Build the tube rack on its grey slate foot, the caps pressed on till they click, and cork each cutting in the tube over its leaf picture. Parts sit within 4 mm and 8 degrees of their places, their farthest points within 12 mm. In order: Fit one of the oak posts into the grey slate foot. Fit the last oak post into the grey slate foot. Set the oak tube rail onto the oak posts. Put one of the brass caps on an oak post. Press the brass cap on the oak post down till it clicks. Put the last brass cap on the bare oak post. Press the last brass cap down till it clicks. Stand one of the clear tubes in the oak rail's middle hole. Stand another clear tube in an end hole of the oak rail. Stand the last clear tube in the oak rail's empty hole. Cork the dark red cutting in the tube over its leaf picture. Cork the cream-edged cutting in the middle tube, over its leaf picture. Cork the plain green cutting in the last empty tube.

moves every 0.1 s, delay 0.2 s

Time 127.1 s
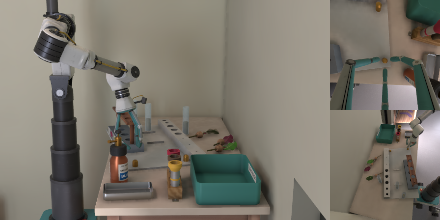C514 R468660723524596484470492405038t500475700i522512699m478513700e399551675

hold
R499500501
hold
hold
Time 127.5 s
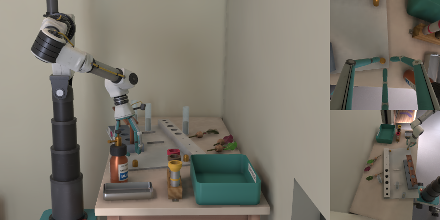C514 R468664720525596485471493405038t500475700i522512699m478513700e397551674

hold
hold
R500498503
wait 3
R499499501
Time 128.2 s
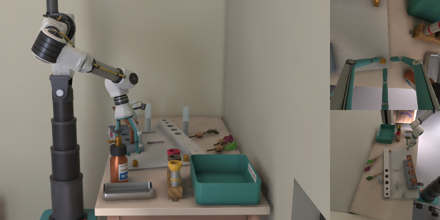C514 R468664721525596485471493405038t500475700i522512699m478513700e398551675

hold
R499500501
R499507501501500500500
R499515501
R499521501501500501500
R499523500t500503500i499500501m502498500
R499521501t500506500i496498501m504497500
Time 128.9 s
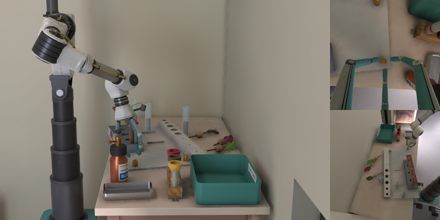C514 R468666721525596486471494404038t500475700i522512699m478513700e398552675

R499517501t500506500i496498500m504497500
Rt500506500i495497500m505498500
R499504501t500506500i495497500m505498500
Rt500506500i495497500m505498500
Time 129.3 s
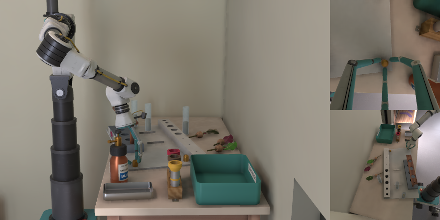C514 R468674721524596487471494404029t500480700i519511700m482510700e402554676

R499499501t500502500i495497500m504497500
Rt500504498i494497497m505496498
Rt500509496i488493495m510493495
Rt500514495i483491493m516491493
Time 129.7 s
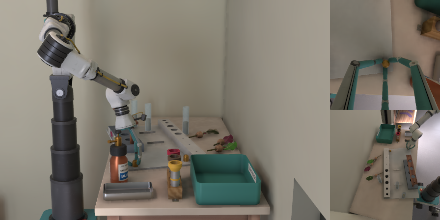C514 R468675721524596487471494404021t500485700i516509701m485509700e402555676

R499498501
R499490502t500512496
R500480504499500501500i485490494m515490494
R502469514497500503500e506493500
